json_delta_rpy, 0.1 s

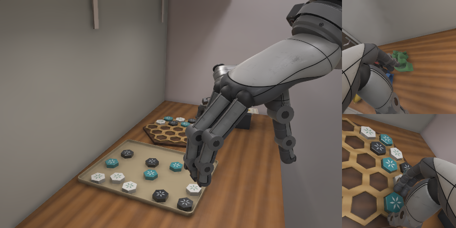R 289 -740 35, 0 0 -100, 6 -100 0, 42, tips 14 21 134, 26 80 135, 7 79 135, -11 45 62. L 613 5 351, 0 0 -100, -100 0 0, 104, tips 9 10 133, 25 -112 135, 6 -113 135, -11 -113 131. Base. Camera 793 254 514, -31 -88 -36, -95 32 4

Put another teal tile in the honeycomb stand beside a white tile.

{"right": {"position": {"x": 0.0, "y": 0.0, "z": 0.4}, "grip": 0.42}}
